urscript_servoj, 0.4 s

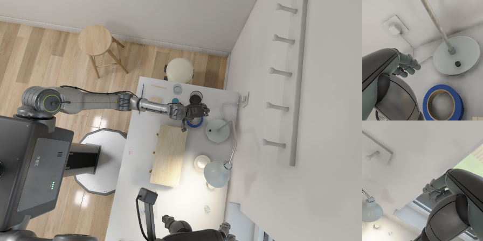R joints 123 10 34 14 -116 24, 710 3 913, 0 0 -100, 100 0 0, 114, tips 18 -13 147, 25 124 148, 5 125 149, -15 125 145, -33 123 122. L joints 24 20 90 2 -81 30, 704 400 127, -2 0 -100, -90 -43 2, 114, tips 18 20 143, 25 -131 144, 5 -131 145, -15 -132 141, -34 -130 117. Torso joints 841. Camera 647 145 1422, -2 17 -99, 99 17 1
servoj([2.1393, 0.1832, 0.5873, 0.2478, -2.0168, 0.4127]) # right
rq_move(0) # right
set_thumb([0.018, -0.013, 0.147]) # right
set_index([0.025, 0.124, 0.148]) # right
set_middle([0.005, 0.125, 0.149]) # right
set_ring([-0.015, 0.125, 0.145]) # right
set_little([-0.033, 0.123, 0.122]) # right
servoj([0.4117, 0.3409, 1.5629, 0.0342, -1.4113, 0.5278]) # left
rq_move(0) # left
set_thumb([0.018, 0.020, 0.143]) # left
set_index([0.025, -0.131, 0.144]) # left
set_middle([0.005, -0.131, 0.145]) # left
set_ring([-0.015, -0.132, 0.141]) # left
set_little([-0.034, -0.130, 0.117]) # left
set_torso([0.841])

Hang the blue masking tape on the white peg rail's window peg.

servoj([0.3782, 0.3028, 1.4414, -0.0101, -1.2445, 0.5342]) # left
set_thumb([0.018, 0.019, 0.143]) # left
set_index([0.025, -0.132, 0.144]) # left
set_little([-0.034, -0.131, 0.117]) # left
